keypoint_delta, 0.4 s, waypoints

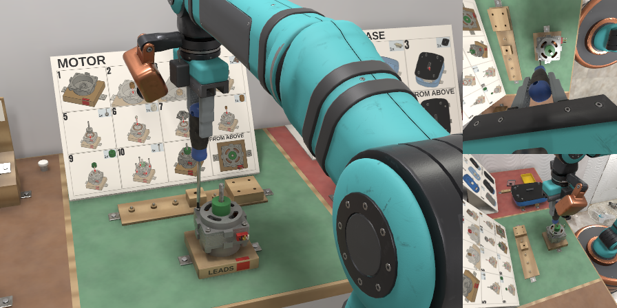R -43 401 817, 0 100 0, 46 0 -89, 33. Camera 655, 1 49 87, 100 -2 0

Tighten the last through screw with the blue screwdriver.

R499502495535500469465500529
